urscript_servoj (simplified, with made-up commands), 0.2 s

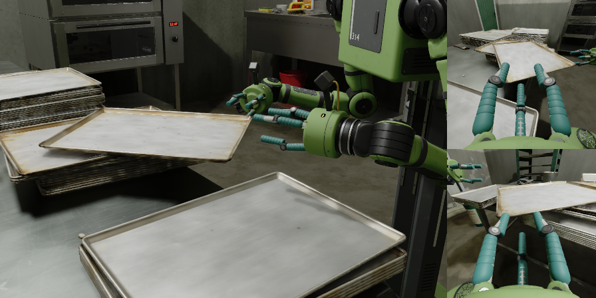R joints -20 -1 16 122 -92 66 -106, 407 -110 96, 62 78 -2, 68 -53 50, 48. L joints -12 16 29 121 -82 67 -32, 440 230 167, 68 -73 -3, -63 -61 48, 50. Torso joints 642. Camera 696 1010 429, -20 -91 -36, -98 22 0
right: servoj([-0.3406, -0.0123, 0.2781, 2.1245, -1.6044, 1.1594, -1.8454])
right: rq_move(135)
left: servoj([-0.2094, 0.2853, 0.5056, 2.1081, -1.4243, 1.1698, -0.5651])
left: rq_move(131)
set_torso([0.642])

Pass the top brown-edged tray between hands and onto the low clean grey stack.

right: servoj([-0.3402, -0.0115, 0.2776, 2.1226, -1.6043, 1.1597, -1.8454])
left: servoj([-0.1505, 0.2926, 0.4369, 2.0491, -1.4323, 1.1734, -0.5672])
